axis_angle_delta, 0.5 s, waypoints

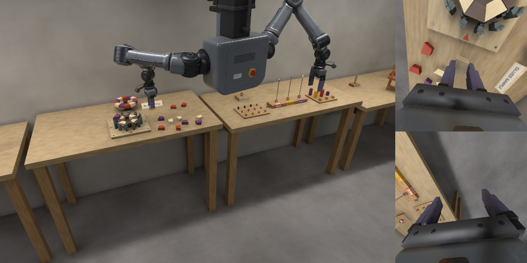R -111 -576 1108, 0 0 -100, -94 34 0, 94. L 444 318 988, 0 0 -100, 100 -4 0, 29. Base. Camera -1149 907 1782, 74 -44 -51, -52 -86 -2

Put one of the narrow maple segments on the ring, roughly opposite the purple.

right position: 0.0 0.0 0.0; rotation: -0.38 0.92 0.09 0.1
left position: -2.8 10.9 0.0; rotation: -0.01 0.00 1.00 14.6; gripper: 2.1
base: 0.0 0.0 0.0
